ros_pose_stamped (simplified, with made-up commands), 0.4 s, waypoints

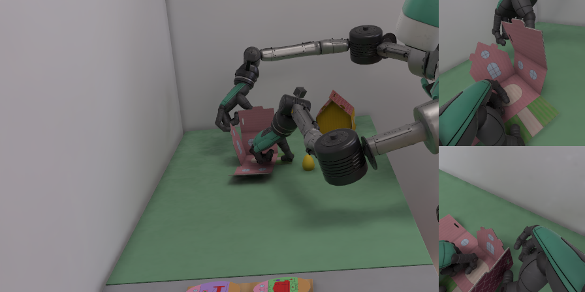R 691 -214 854, -32 41 -86, 92 34 -19, 26, tips 16 18 107, 16 75 108, 6 43 74, -9 40 66, -21 39 60. L 593 -140 778, -9 -36 -93, -97 23 0, 26, tips 16 -19 106, 16 -75 107, 6 -43 75, -10 -40 66, -21 -39 60. Base. Camera 292 1732 1375, 22 -94 -27, -97 -20 -12
right_pose: {position: {x: 0.6912, y: -0.2145, z: 0.8537}, orientation: {x: -0.570, y: -0.777, z: -0.071, w: 0.259}}
right_gripper: {position: 0.0257}
right_thumb: {thumb_x: 0.0161, thumb_y: 0.0184, thumb_z: 0.1065}
right_index: {index_x: 0.0164, index_y: 0.0748, index_z: 0.1075}
right_middle: {middle_x: 0.0061, middle_y: 0.0435, middle_z: 0.0743}
right_ring: {ring_x: -0.0095, ring_y: 0.0401, ring_z: 0.0656}
right_little: {little_x: -0.0213, little_y: 0.0393, little_z: 0.0600}
left_pose: {position: {x: 0.5932, y: -0.1402, z: 0.7784}, orientation: {x: 0.611, y: -0.768, z: 0.117, w: 0.150}}
left_gripper: {position: 0.0258}
left_thumb: {thumb_x: 0.0163, thumb_y: -0.0186, thumb_z: 0.1063}
left_index: {index_x: 0.0163, index_y: -0.0753, index_z: 0.1072}
left_middle: {middle_x: 0.0058, middle_y: -0.0435, middle_z: 0.0745}
left_ring: {ring_x: -0.0102, ring_y: -0.0404, ring_z: 0.0662}
left_little: {little_x: -0.0208, little_y: -0.0389, little_z: 0.0596}
base: {forward: 0.0000, left: 0.0000, turn_left: 0.000}

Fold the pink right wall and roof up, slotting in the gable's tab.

right_pose: {position: {x: 0.6755, y: -0.1987, z: 0.8535}, orientation: {x: -0.604, y: -0.743, z: -0.035, w: 0.284}}
right_gripper: {position: 0.0255}
right_thumb: {thumb_x: 0.0166, thumb_y: 0.0183, thumb_z: 0.1067}
right_index: {index_x: 0.0163, index_y: 0.0742, index_z: 0.1075}
right_middle: {middle_x: 0.0061, middle_y: 0.0435, middle_z: 0.0742}
right_ring: {ring_x: -0.0095, ring_y: 0.0401, ring_z: 0.0655}
right_little: {little_x: -0.0211, little_y: 0.0393, little_z: 0.0601}
left_pose: {position: {x: 0.5929, y: -0.1398, z: 0.7713}, orientation: {x: 0.612, y: -0.768, z: 0.113, w: 0.152}}
left_gripper: {position: 0.0256}
left_thumb: {thumb_x: 0.0135, thumb_y: -0.0192, thumb_z: 0.1064}
left_index: {index_x: 0.0153, index_y: -0.0754, index_z: 0.1084}
left_middle: {middle_x: 0.0058, middle_y: -0.0435, middle_z: 0.0749}
left_ring: {ring_x: -0.0103, ring_y: -0.0408, ring_z: 0.0662}
left_little: {little_x: -0.0210, little_y: -0.0389, little_z: 0.0594}
base: {forward: 0.0000, left: 0.0001, turn_left: 0.000}
